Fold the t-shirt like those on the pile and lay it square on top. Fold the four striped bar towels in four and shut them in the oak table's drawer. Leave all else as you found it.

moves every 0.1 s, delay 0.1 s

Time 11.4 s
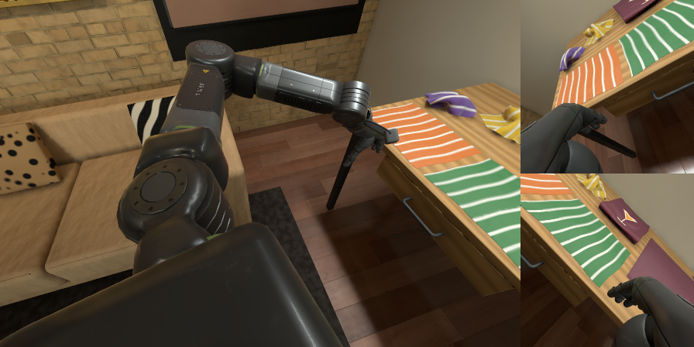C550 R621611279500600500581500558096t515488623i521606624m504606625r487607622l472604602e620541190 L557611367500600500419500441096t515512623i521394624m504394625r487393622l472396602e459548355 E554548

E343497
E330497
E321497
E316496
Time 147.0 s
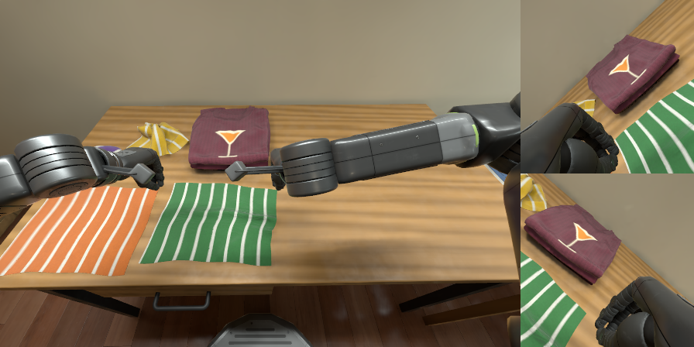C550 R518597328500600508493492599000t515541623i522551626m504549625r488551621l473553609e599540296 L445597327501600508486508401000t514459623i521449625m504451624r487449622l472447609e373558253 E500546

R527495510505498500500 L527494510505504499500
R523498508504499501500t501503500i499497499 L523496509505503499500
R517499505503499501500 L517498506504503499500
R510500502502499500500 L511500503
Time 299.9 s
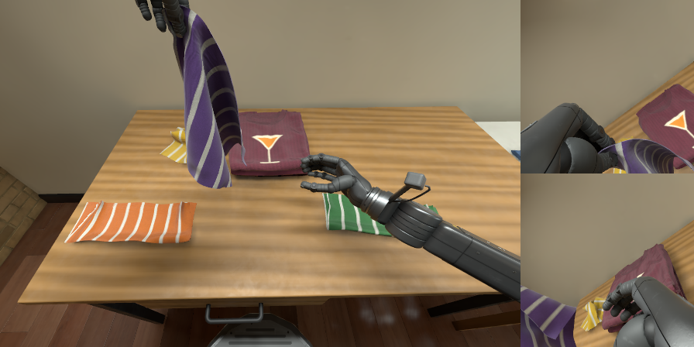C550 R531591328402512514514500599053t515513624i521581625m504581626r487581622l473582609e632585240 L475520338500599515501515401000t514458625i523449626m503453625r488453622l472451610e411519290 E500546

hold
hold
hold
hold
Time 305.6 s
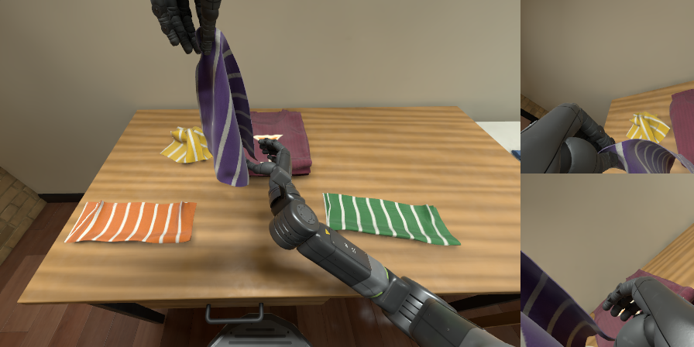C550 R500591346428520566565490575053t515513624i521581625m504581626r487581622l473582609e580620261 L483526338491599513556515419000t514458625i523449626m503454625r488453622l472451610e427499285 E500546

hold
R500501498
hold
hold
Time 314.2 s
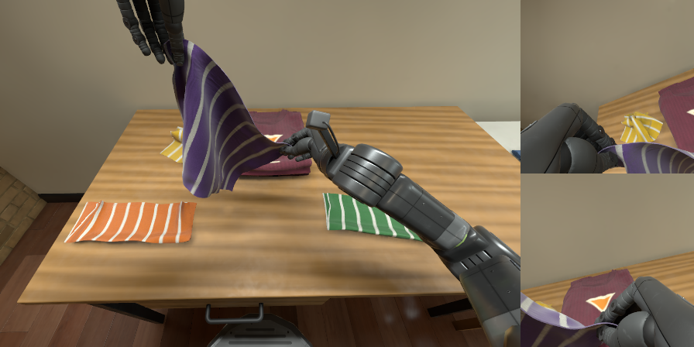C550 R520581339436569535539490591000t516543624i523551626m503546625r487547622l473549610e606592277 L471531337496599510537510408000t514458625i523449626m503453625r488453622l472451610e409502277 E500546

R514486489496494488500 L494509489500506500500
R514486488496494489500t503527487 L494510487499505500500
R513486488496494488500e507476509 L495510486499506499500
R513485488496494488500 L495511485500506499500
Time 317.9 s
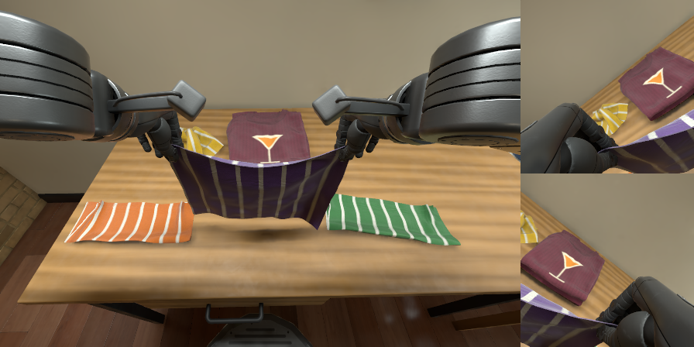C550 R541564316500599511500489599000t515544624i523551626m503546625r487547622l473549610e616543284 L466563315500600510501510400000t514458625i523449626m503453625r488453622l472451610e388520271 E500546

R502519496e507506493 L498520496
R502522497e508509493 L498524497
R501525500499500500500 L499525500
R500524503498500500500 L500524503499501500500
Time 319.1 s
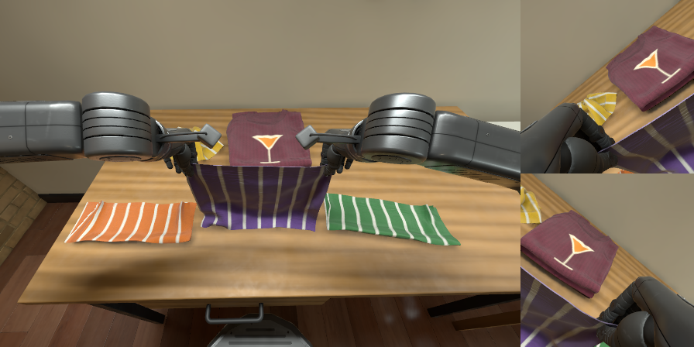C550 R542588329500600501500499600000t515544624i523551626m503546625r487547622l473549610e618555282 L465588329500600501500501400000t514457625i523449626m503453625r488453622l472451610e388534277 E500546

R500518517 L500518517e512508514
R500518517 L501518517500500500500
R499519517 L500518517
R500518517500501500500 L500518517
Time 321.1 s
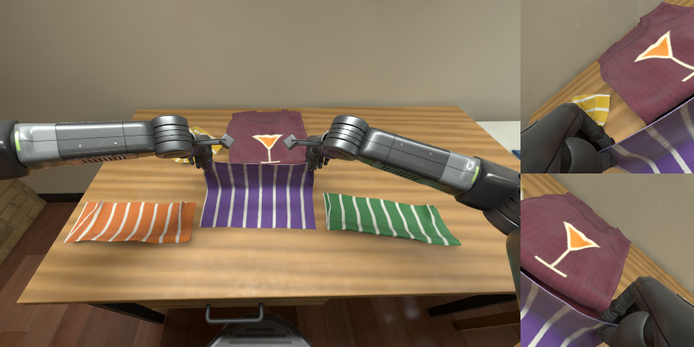C550 R542613354500600500500500600000t515544624i523551626m503546625r487547622l473549610e611567285 L465613354500600500500500400000t514457625i523449626m503453625r488453622l472451610e397545287 E500546

hold
R501500499 L500502498
hold
hold
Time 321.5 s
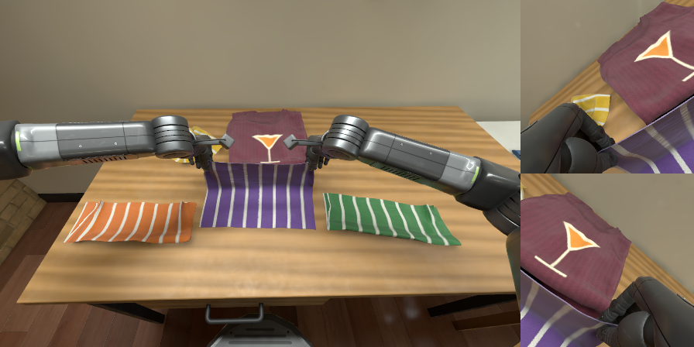C550 R542613354500600500500500600000t515544624i523551626m503546625r487547622l473549610e611567285 L465613354500600500500500400000t514457625i523449626m503453625r488453622l472451610e397545287 E500546

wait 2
R499502493502500500500 L499502493502501500500
R498502486505501500500 L498502487505501500500
R497504478508501500500 L497504479508501500500
R497505474510501500500 L498506475510501500500
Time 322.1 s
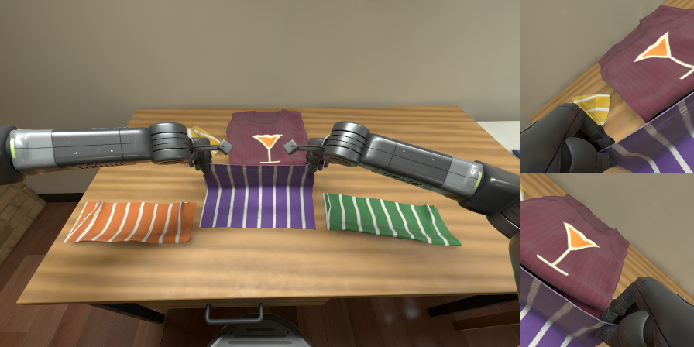C550 R541614350500600506501494600000t515544624i523551626m503546625r487547622l473549610e613569283 L465613350500600506499506400000t514457625i523449626m503453625r488453622l472451610e394547285 E500546

R499509472511501500500 L499509474511501501500
R500511473512501499500e503512492 L500511475511501500500
R500514474511500499500 L501513476511500500500
R500515475510500500500 L500515477511500500500e501517500
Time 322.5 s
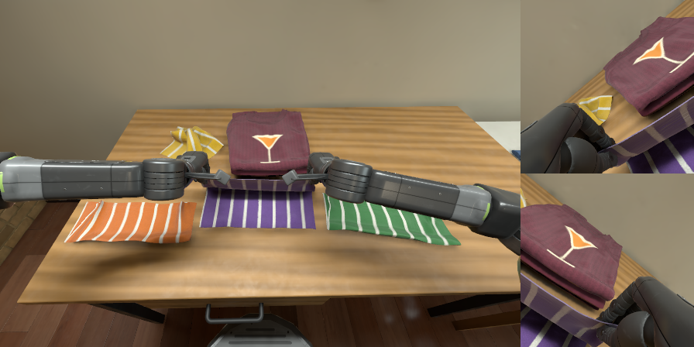C550 R541618341501597522502478597000t515543624i523551626m503546625r487547622l473549610e617574278 L464617342501598522499522402000t514458625i523449626m503453625r488453622l472451610e390553281 E500546

R500516475510500500500 L500517477510500500500
R500516476509500500500 L500517478509500500500
R500518477509500499500 L501518478508500500500
R500520479508500499500 L501519479508500500500
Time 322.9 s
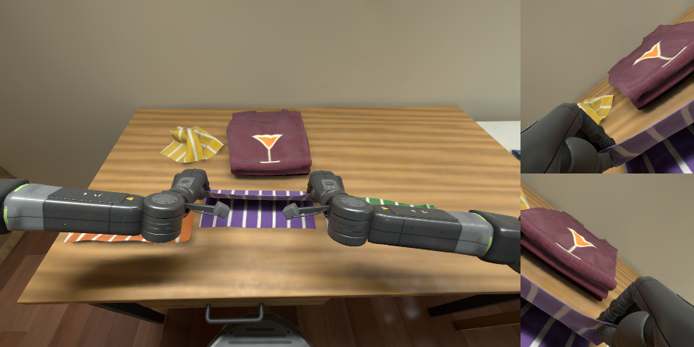C550 R541623333500594535502465594000t515543624i523551626m503546625r487547622l473549610e618580273 L465623334501594534499534406000t514458625i523450626m503453625r488453622l472451610e389560280 E500546

R500521480508500499500 L500520481508500500500
R500520482507500500500e497512494 L500521482508500500500e506518501
R500519484507500500500e497510495 L500520484507500500500
R500517487506499500500 L501518487506500501500
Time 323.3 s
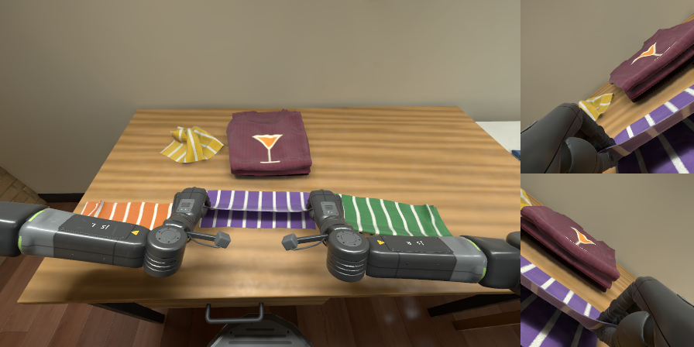C550 R541631326501590544502456590000t515543624i523551626m503546625r487547622l473549610e618587268 L465631328501590544499544410000t514458625i523450626m503453625r488453622l472451610e390569279 E500546

R500515489504499500500 L501515490504500501500
R500511492503500500500 L500511493503501500500
R500506495 L500506496
hold
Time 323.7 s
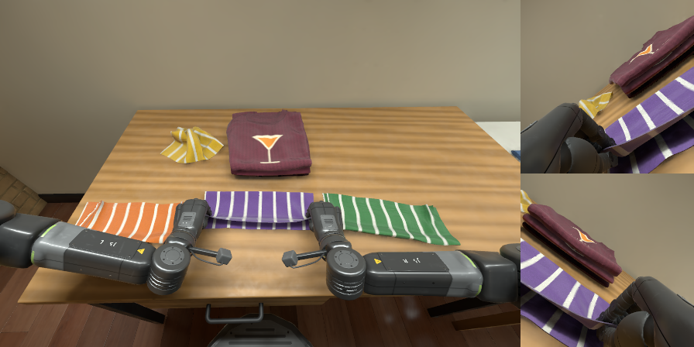C550 R541635324500588548502452588000t515543624i523551626m503546625r487547622l473549610e618590266 L465635325501588548498548412000t514458625i523450626m503453625r488453622l472451610e391573278 E500546

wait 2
R500501499
hold
R500502500
hold
L500501498
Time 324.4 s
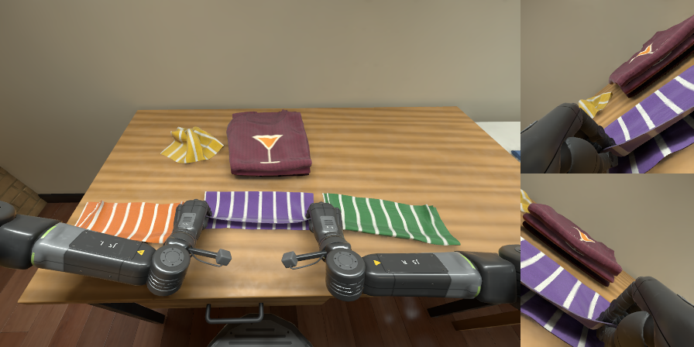C550 R541636324501588548502452588000t515543624i523551626m503546625r487547622l473549610e618590266 L465635326501588548499548412000t514458625i523450626m503453625r488453622l472451610e391573278 E500546

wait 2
R500500498 L500500498
R500499498t502520491i497489495m502498497r500504501l499504500 Lt504477490i497512495m501502498r499496500l499496500
R500498498t501500498i499504500m501511500r499514501l498513501 L500499498t502498497i499495500m500489500r499490501l499488501
R500498498t500483501i499517500m500521501r500518501l499521500 L500498499t501516499i500484500m500483501r499481501l500478500
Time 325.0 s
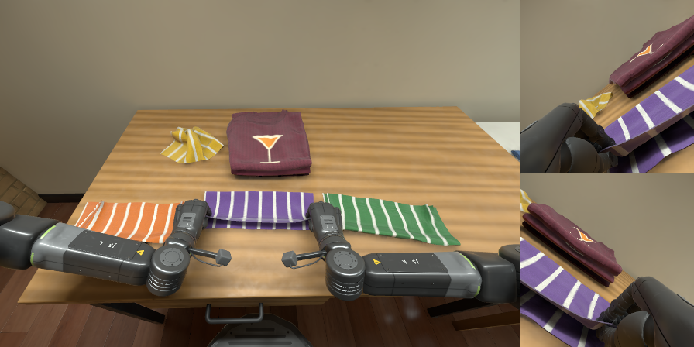C550 R541635324500588548502452588000t515544624i522552626m503547625r487549622l473550610e618590266 L465635325501588548498548412000t514457625i522449626m504452625r487452622l472450610e391573278 E500546

R500498498t500478501i499518499m500523501r500518500l500520500 L499497499t501521500i499483500m500479501r500481500
R500498498t499477501i499516498m501518500r501510499l501511499 L500497498t500522501i498482499m501484501r501486500l501489499
R500497498t500490500i499507499m501507499r501507499l501506499 L500498497t500510500i499492499r501492499l501495499
R500497498t500498500 L501498497t500502500i500498499m500497500
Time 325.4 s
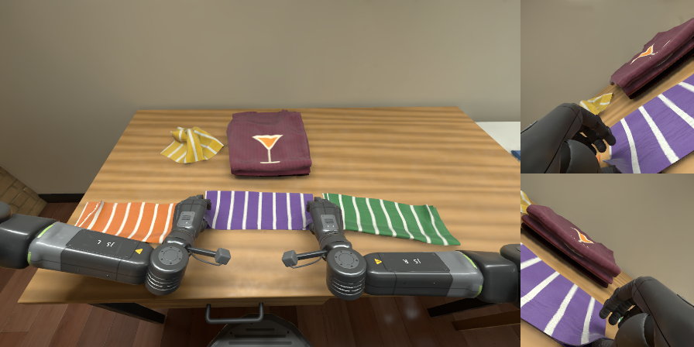C550 R541634324501588548502452588033t515523624i521570625m504571625r487568622l472571610e618589266 L465633325501588548499548412032t515477624i521429626m504431625r487431622l472430609e390572277 E500546

R499498496i500499501m500499500 L500498496
R499499494 L501498494l500499500
R500499491 L500499491
R500499490 L500500490
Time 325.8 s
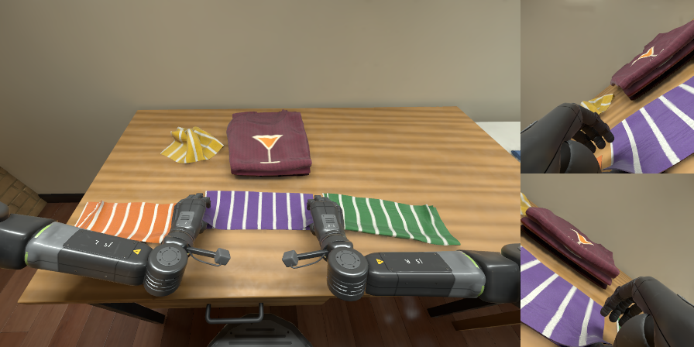C550 R541633323500588548502452588032t515523624i521570626m504571625r488571622l472573609e619589265 L465632324501588548499548412033t515477624i521429625m504429625r488429622l472428609e390572277 E500546

R500499489 L500499488
R500498488 L501498488
R500496487e500496505 L501495487e502496505
R500492487 L501492487
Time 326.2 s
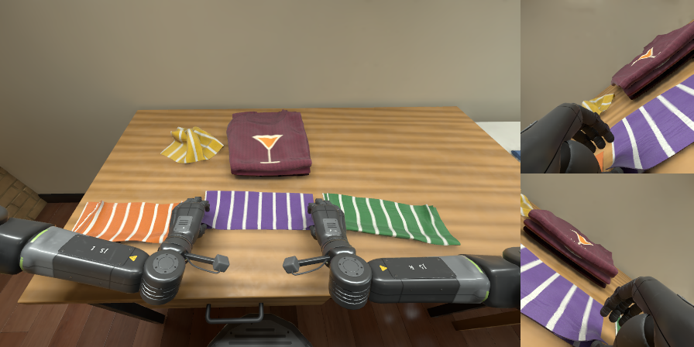C550 R541631319500588548502452588032t515523624i521570626m504571625r488571622l472573609e619590265 L465631320501588548499548412033t515477624i521429625m504429625r488429622l472427609e390573276 E500546

R499487489497500499500 L501487489497500500500
R500483491494500499500 L500483491494500501500
R499476494491500500500 L500477494490500501500
R500474496489500500500 L500474497489500501500
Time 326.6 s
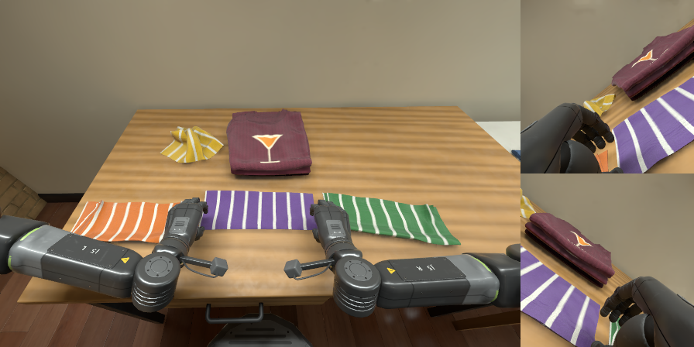C550 R541625315501590543501457590032t515523624i521570626m504571625r488571622l472573609e620586266 L465625317501590543498543410033t515477624i521429625m504429625r488429622l472427609e388568276 E500546

R499482498492499500500 L501481498492500500500e498477504
R499493498
R500500498499500500500
R500501498
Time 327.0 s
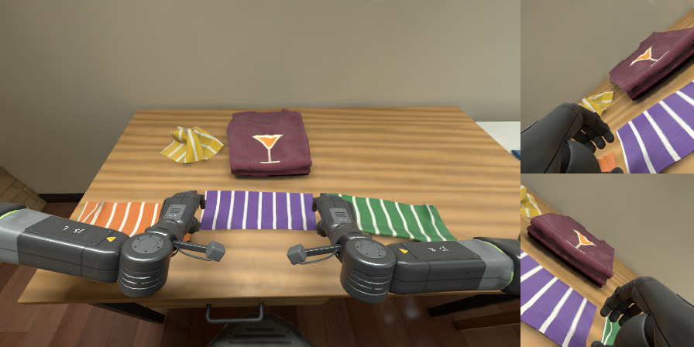C550 R541619314500594535501465594032t515523624i521570626m504571625r488571622l472573609e620583269 L465618316501594534499534406033t515477624i521429625m504429625r488429622l472427609e387563277 E500546

hold
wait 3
R499502497
hold
hold
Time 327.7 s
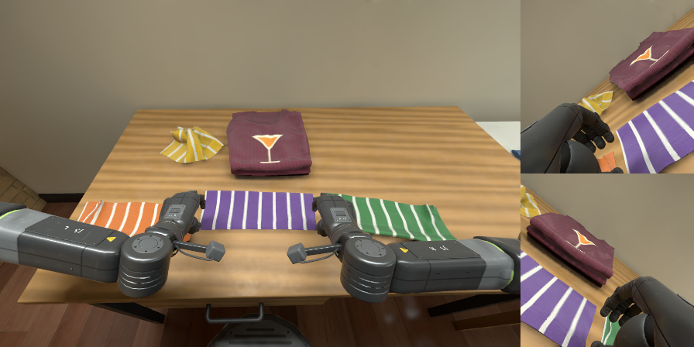C550 R541619314500594534502466594032t515523624i521570626m504571625r488571622l472573609e620583269 L465618316501594534499534406033t515477624i521429625m504429625r488429622l472427609e387563277 E500546

hold
R500498501499500500500t500494500i500506500m500505500r500506500l500505500 L498498501498503501500t500506500i500494500m500494500r500494500l500494500
R500494505497499500500t500490500i500510500m500510500r500510500l500508500 L496493504495507501500t500510500i500490500m500490500r500490500l501492500
R500488510495499500500m500509500 L494487508493511501500l501492500
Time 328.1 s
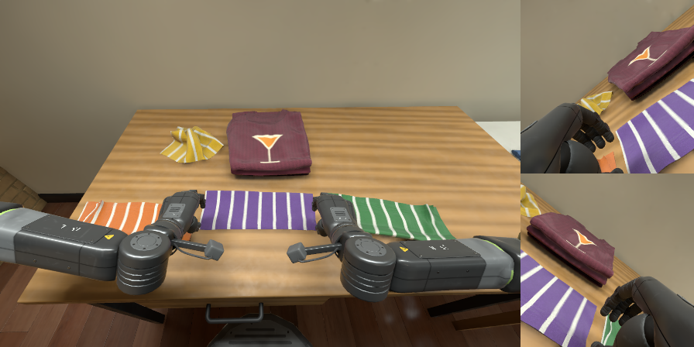C550 R541618315500595533501467595041t515519624i521575626m504575625r488576622l472577609e620582269 L464617317501595531494531405042t515481624i521424625m504424626r488424622l472423609e385560275 E500546

R501485512494499499500l500505500e500480513 L492485509492514501500t500506500l500494500
R501484513494499499500l500503500e499479513 L492483511492515501500
R501484513494499500500 L492484510492516501500
R501486511494500500500 L493485510492516502500
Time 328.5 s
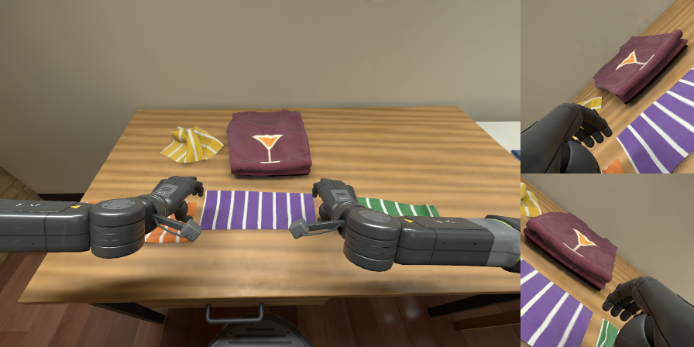C550 R542612321500597524500476597052t515513624i521580626m504580625r488581622l472583609e621575273 L461611321505598520475520405053t515487624i521420625m504419626r488419622l472417609e377550265 E500546

R501488509495500500500 L493488509493516502500
R500490507496499500500 L493491509495516502500
R501491506497499500500 L493494508496517502500
R501493505498500500500e498497505 L493496507497517502500e504486506
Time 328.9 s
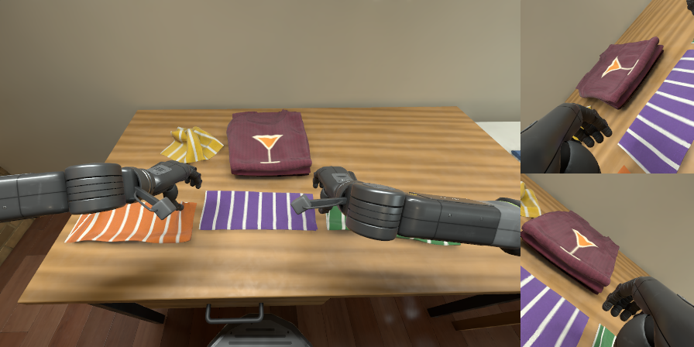C550 R542607324500598518499482598052t515513624i521580626m504580625r488581622l472583609e621571275 L458607325505599511453512412053t515487624i521419625m504419626r488419622l472417609e375544259 E500546

R501494504498500500500e497495506 L493497506498516501500
R501495503 L493498506498516501500
R501495502499500500500 L493499506498517502500
R501496502 L494499506498517502500
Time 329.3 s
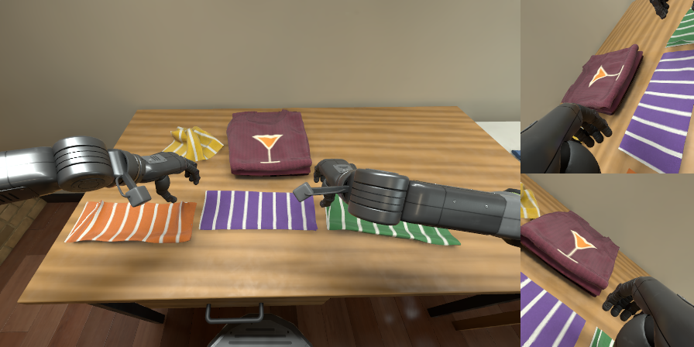C550 R542605326500599516499484599052t515513624i521580626m504580625r488581622l472583609e621569275 L455605329506600506435509425053t515487624i521419625m504419626r488419622l472417609e374540258 E500546

R501495503498500500500 L494499506498517502500
R500495502 L494498506499517502500
R500495502 L494498505499518502500
R500496501499500500500 L494499504499518501500
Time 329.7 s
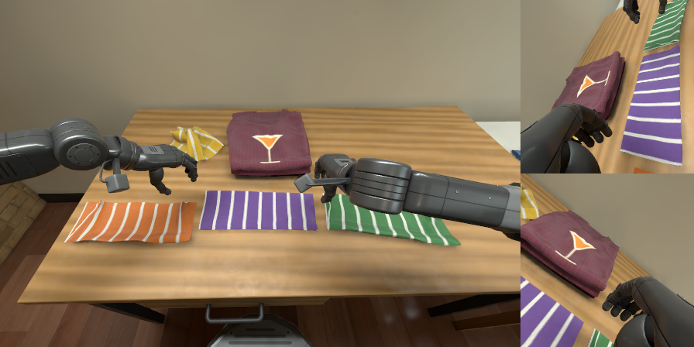C550 R543602328500599514499486599052t515513624i521580626m504580625r488581622l472583609e621568276 L452604332504600503419505442053t515487624i521419625m504419626r488419622l472417609e375540259 E500546

R501497502 L494499504499517501500
R501497502499500500500 L494499505499517502500
R501497501499500500500 L494499505499518502500e515503527
R500496501 L495499504500518502500e515503526
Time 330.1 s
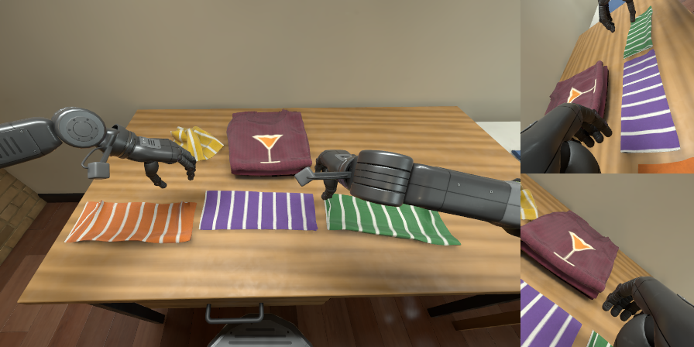C550 R543601329500599513499487599052t515513624i521580626m504580625r488581622l472583609e621567277 L450604335503600501407503463053t515487624i521419625m504419626r488419622l472417609e377541263 E500546

R500497501499500500500 L494499504500517501500e516505527
R500497501 L494499504500518501500e518506529
R501497500499500500500 L494499504500518501500
R500497500 L494498504500518501500
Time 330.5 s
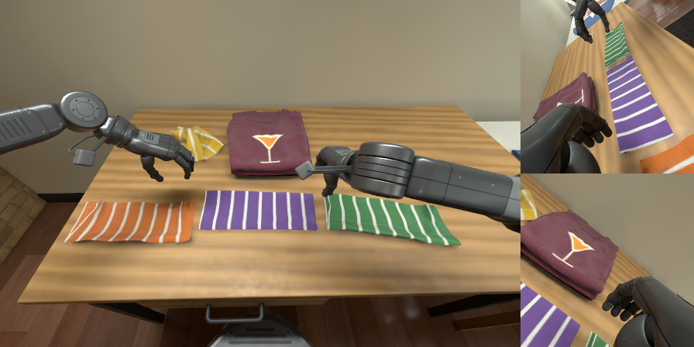C550 R543599330500599511499489599052t515513624i521580626m504580625r488581622l472583609e620566277 L447603337502600500401502487053t515487624i521419625m504419626r488419622l472417609e380542268 E500546

R501499500 L494501503500518502500
L494499504500518501500
R501499500499500500500 L494500503500518501500
R500499499 L494500503500518501500
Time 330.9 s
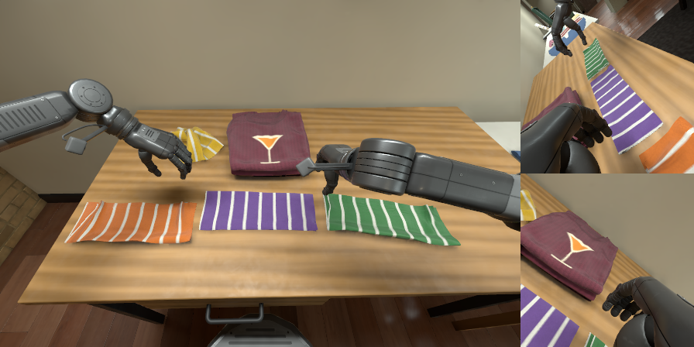C550 R543599331500599511499489599052t515513624i521580626m504580625r488581622l472583609e620565277 L445603339501600500401501512053t515487624i521419625m504419626r488419622l472417609e384544274 E500546

L494501502500518501500e526502530
R500500498 L494500501500516501500e525502528
R500500498 L495499501500514501500
L497500500500511501500
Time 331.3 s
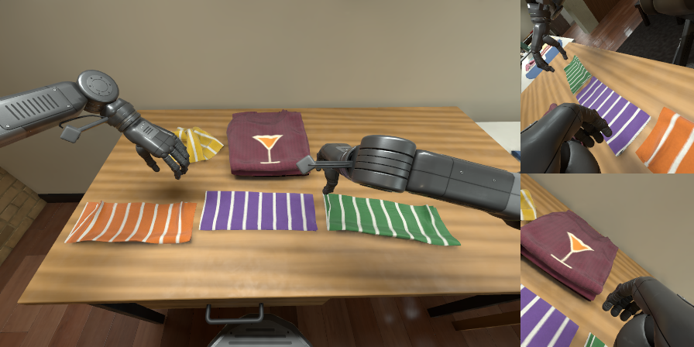C550 R543598330500599510499490599052t515513624i521580626m504580625r488581622l472583609e620565277 L442603341500600500406500534053t515487624i521419625m504419626r488419622l472417609e388543279 E500546

L498500499500508500500
hold
hold
L500500498500500501500
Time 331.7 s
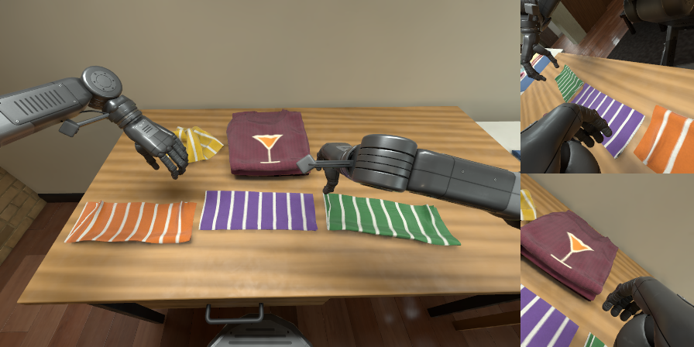C550 R543598330500599510499490599052t515513624i521580626m504580625r488581622l472583609e620565277 L442602341501600500409501541053t515487624i521419625m504419626r488419622l472417609e389544280 E500546

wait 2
L500501498
R500500499
hold
R500499499
hold
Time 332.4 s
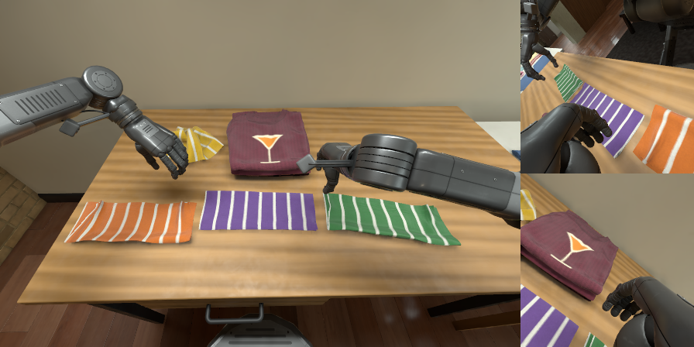C550 R543598331500599510499490599052t515513624i521580626m504580625r488581622l472583609e620565277 L442603341500600500409500541053t515487624i521419625m504419626r488419622l472417609e390544280 E500546

R500500498
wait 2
B502502499
B509509497
B520519493
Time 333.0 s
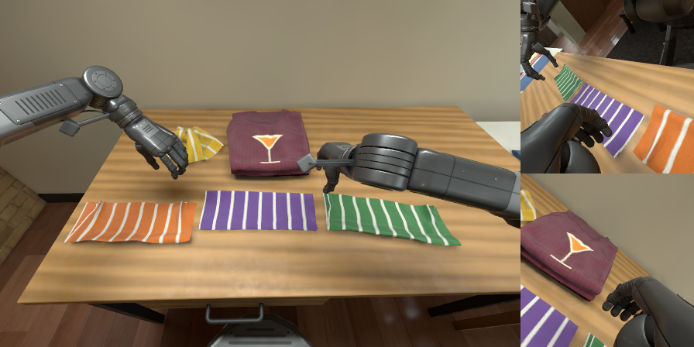C550 R543598331500599510499490599052t515513624i521580626m504580625r488581622l472583609e619565278 L441602341500600500409500541053t515487624i521419625m504419626r488419622l472417609e388544282 E500546

B531528489
L495504502 B538536486
B543540485
B546543484
